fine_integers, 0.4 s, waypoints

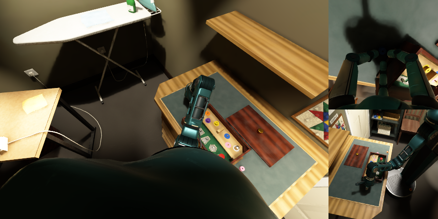R 552 54 46, 6 -20 -98, -54 -83 14, 25, tips 0 -22 152, 18 10 152, -18 10 152. Base. Camera 91 30 703, 47 22 -86, 43 -90 0
55162,5427,4566,28411,-8289,1768,2513,0,-2157,15190,1773,1024,15223,-1780,1028,15179,0,0,0

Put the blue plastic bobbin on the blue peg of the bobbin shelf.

56225,4997,4233,30353,-8007,-45,2627,0,-2142,15288,1824,1111,15235,-1814,1105,15240,0,2,-3
